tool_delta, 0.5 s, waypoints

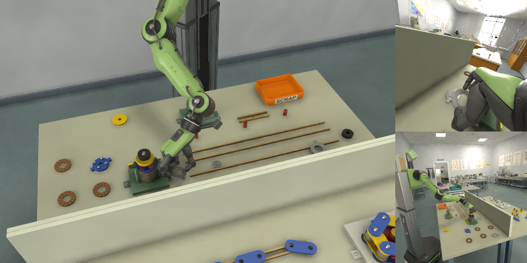R -69 876 662, 3 92 -40, -84 -19 -51, 31, tips 16 15 109, 16 77 108, 7 45 63, -10 42 57. Base. Camera 1749, -1 72 69, 100 1 0

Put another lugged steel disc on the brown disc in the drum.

R491481490510501449485t500504499i501497499m500500500r500500500 B500500500
